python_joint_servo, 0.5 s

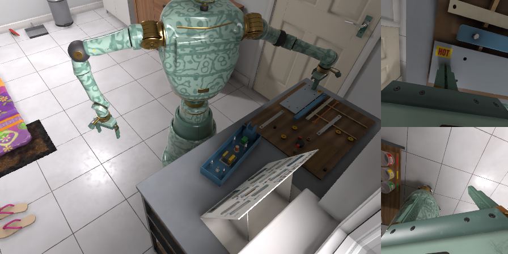R joints -24 86 -50 98 42 -17 89, 102 -523 682, 0 0 -100, -56 -83 0, 110. L joints -37 48 55 78 94 -105 16, 128 706 834, 0 0 -100, 46 -89 0, 3. Torso joints 344. Base. Camera 1145 -341 1798, -65 18 -73, 24 97 3
right.servo_j([-0.419, 1.494, -0.873, 1.710, 0.737, -0.302, 1.546])
right.gripper.move(0.110)
left.servo_j([-0.654, 0.839, 0.957, 1.356, 1.646, -1.826, 0.282])
left.gripper.move(0.003)
torso.move(0.344)
base.move(0.000, 0.000, 0.000)

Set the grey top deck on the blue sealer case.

right.servo_j([-0.419, 1.493, -0.872, 1.709, 0.741, -0.302, 1.543])
left.servo_j([-0.488, 0.765, 1.022, 1.352, 1.562, -2.003, 0.286])
left.gripper.move(0.000)
